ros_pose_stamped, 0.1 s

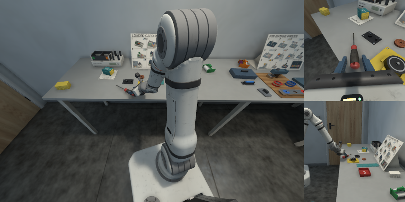R 555 103 51, 64 49 -59, 62 -79 1, 47. Base. Camera -3 127 567, 62 -19 -76, -30 -95 0
pose: {position: {x: 0.5549, y: 0.1030, z: 0.0507}, orientation: {x: -0.843, y: -0.293, z: -0.427, w: 0.143}}
gripper: {position: 0.0468}
base: {forward: 0.0000, left: 0.0000, turn_left: 0.000}

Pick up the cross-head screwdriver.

pose: {position: {x: 0.5646, y: 0.1137, z: 0.0285}, orientation: {x: -0.844, y: -0.291, z: -0.428, w: 0.142}}
base: {forward: 0.0002, left: 0.0000, turn_left: 0.000}
